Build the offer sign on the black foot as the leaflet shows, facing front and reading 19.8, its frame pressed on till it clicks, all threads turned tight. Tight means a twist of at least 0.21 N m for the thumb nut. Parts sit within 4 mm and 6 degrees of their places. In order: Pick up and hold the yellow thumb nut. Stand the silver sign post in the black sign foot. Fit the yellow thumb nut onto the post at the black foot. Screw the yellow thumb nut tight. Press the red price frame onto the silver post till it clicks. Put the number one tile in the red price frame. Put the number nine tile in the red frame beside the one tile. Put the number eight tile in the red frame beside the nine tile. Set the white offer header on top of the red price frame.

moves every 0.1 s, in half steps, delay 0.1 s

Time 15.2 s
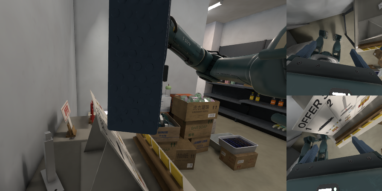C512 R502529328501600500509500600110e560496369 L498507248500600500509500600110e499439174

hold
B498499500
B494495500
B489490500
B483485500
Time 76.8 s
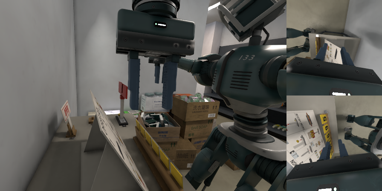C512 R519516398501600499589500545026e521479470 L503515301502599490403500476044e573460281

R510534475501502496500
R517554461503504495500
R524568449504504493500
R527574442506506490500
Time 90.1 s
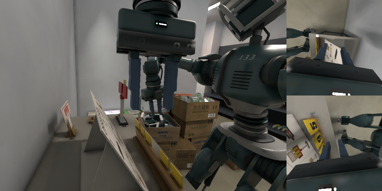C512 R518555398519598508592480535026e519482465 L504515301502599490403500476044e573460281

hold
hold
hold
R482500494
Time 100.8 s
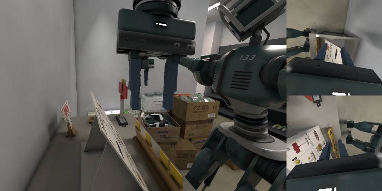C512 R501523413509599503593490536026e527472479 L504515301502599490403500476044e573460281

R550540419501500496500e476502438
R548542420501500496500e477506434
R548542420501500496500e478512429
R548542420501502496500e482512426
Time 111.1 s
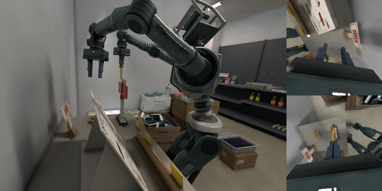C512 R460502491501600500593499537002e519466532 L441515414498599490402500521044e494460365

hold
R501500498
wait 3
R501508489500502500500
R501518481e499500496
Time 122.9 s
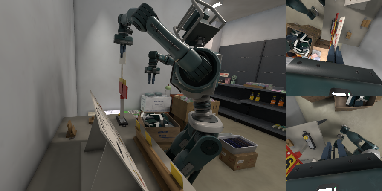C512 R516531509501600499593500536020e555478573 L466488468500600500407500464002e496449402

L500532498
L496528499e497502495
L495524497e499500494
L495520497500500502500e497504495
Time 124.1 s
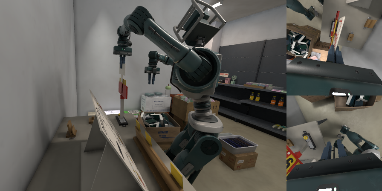C512 R516531509501600499593500536020e555478573 L466504468500600500406500465002e493454398

L500524500
L500512500
L500504500500500500520
hold
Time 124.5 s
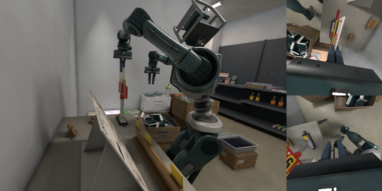C512 R516530509501600499593500536020e555478573 L466509468500600500406500465002e491456397

hold
hold
hold
hold
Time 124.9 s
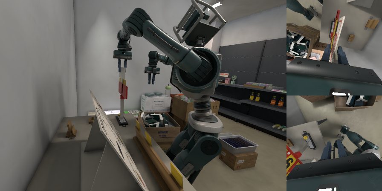C512 R516531509501600499593500536020e555478573 L466509468500600500406500465022e491456397

L500476500
L500452500
L500436502
L500430502
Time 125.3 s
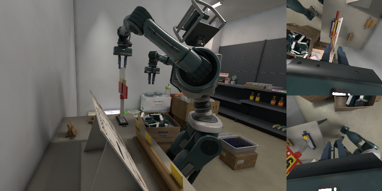C512 R516531509501600499593500536020e555478573 L466502468500600500406500465022e492454397

L507440504
L519458510
L541474523
L565486535
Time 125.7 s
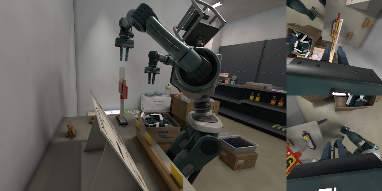C512 R516531509501600499593500536020e555478573 L468491469500600500406500465022e495450400

L581496546e524474523
L589502550
L588508548
L579510542
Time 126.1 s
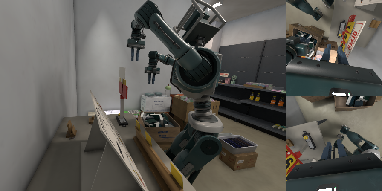C512 R516530509501600499593500536020e555478573 L487490480500600500406500465022e500445405

L559508531
L538506519
L519504510
hold
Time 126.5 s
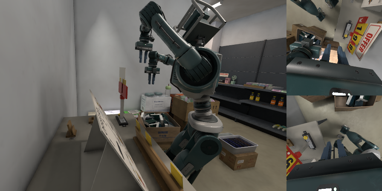C512 R516531509501600499593500537020e555478573 L499492485500600499406500465022e503443411

hold
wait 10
L500500502
hold
L500500500
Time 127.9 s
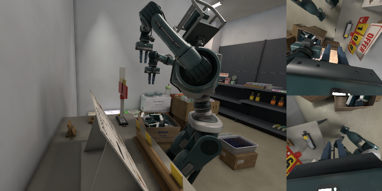C512 R516531509501600499593500536020e555478573 L499492486500600500406500465022e504443411

done
